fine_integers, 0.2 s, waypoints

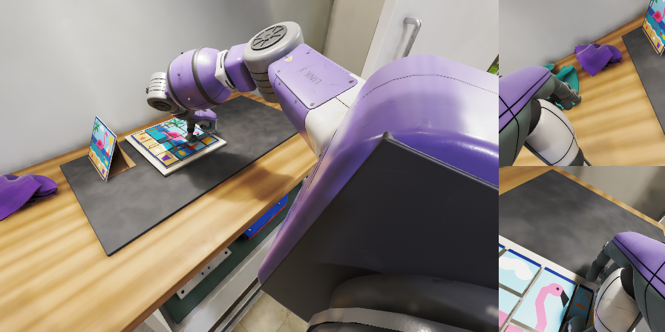R 587 -523 29, 15 -7 -99, -27 -96 3, 30, tips 16 16 107, 16 78 108, 7 43 73, -10 40 65. L 484 -31 206, 0 0 -100, -100 0 0, 96, tips 15 12 123, 21 -106 124, 4 -106 125, -13 -107 122. Base. Head -61 40. Camera 158 -74 403, 38 -67 -64, -87 -49 0
58712,-52275,2859,30549,-4122,2390,2972,1584,1586,10689,1584,7801,10784,668,4314,7264,-974,4038,6504,48384,-3142,20575,22211,-22211,1,9600,1509,1200,12308,2107,-10568,12423,400,-10623,12529,-1251,-10687,12156,0,0,0,-10587,6982

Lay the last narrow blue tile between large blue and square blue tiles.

58712,-52275,8859,30501,-4057,2552,3059,1573,1536,10637,1570,7815,10787,568,4314,7364,-960,4013,6513,48431,-3070,20589,22204,-22215,6,9600,1508,1201,12308,2107,-10568,12422,400,-10623,12529,-1251,-10687,12155,40,17,-6,-10514,6982
